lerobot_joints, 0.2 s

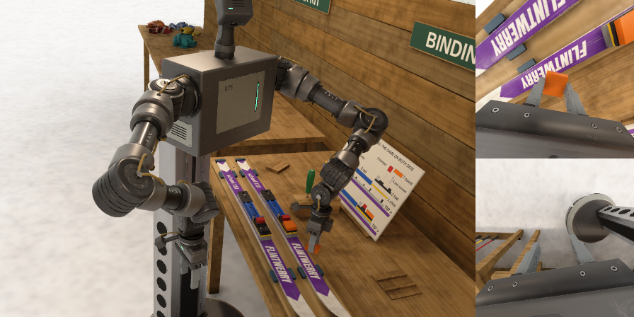R joints 77 56 -121 135 -63 -34 -89, 282 -340 953, 0 0 -100, -95 31 0, 58. L joints 75 15 -113 101 -64 -18 8, 416 109 910, -1 -3 -100, -24 97 -3, 38. Torso joints 915. Base. Camera 1016 -1059 1836, -57 69 -44, 74 66 8
{"right_j1.pos": 77.0, "right_j2.pos": 56.0, "right_j3.pos": -121.3, "right_j4.pos": 135.0, "right_j5.pos": -62.8, "right_j6.pos": -33.9, "right_j7.pos": -89.5, "right_grip.pos": 53, "left_j1.pos": 75.0, "left_j2.pos": 15.0, "left_j3.pos": -113.3, "left_j4.pos": 101.1, "left_j5.pos": -64.0, "left_j6.pos": -18.4, "left_j7.pos": 8.2, "left_grip.pos": 35, "t1.pos": 914.5, "forward.pos": 0.0, "left.pos": 0.0, "turn_left.pos": 0.0}

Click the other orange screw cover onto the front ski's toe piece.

{"right_j1.pos": 77.1, "right_j2.pos": 56.1, "right_j3.pos": -121.3, "right_j4.pos": 135.0, "right_j5.pos": -62.8, "right_j6.pos": -33.9, "right_j7.pos": -89.5, "right_grip.pos": 53, "left_j1.pos": 75.0, "left_j2.pos": 13.8, "left_j3.pos": -116.2, "left_j4.pos": 113.5, "left_j5.pos": -64.5, "left_j6.pos": -23.6, "left_j7.pos": 4.7, "left_grip.pos": 26, "t1.pos": 914.1, "forward.pos": 0.1, "left.pos": 0.0, "turn_left.pos": 0.0}
